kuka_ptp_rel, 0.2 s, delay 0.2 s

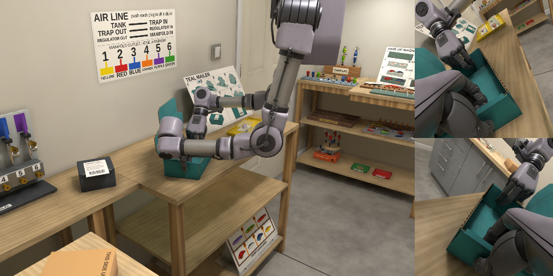R joints 4 4 82 -138 85 88, 391 -92 38, 0 2 -100, 3 100 2, 3, tips 15 33 124, 21 51 125, 5 51 124, -12 43 55, -28 40 51. L joints 5 7 81 -134 87 87, 394 110 47, 0 -4 -100, -2 100 -4, 14, tips 15 -34 123, 22 -63 125, 5 -64 124, -12 -42 60, -27 -38 54. Torso joints 776. Base. Camera 50 1217 638, 21 -90 -38, -97 -23 0

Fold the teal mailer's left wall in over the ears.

R: GRIP(0.3)
L: PTP_REL {A1 -0.07, A2 1.57, A3 -3.99, A4 8.15, A5 -1.41, A6 -4.09}
L: GRIP(0.4)
L: SET_thumb({thumb_x 0.0, thumb_y -2.2, thumb_z -0.9})
L: SET_index({index_x 0.0, index_y 1.2, index_z 0.2})
L: SET_middle({middle_x 0.0, middle_y 1.3, middle_z 0.0})
L: SET_ring({ring_x -0.1, ring_y 0.0, ring_z -0.9})
L: SET_little({little_x 0.0, little_y -1.0, little_z -0.9})
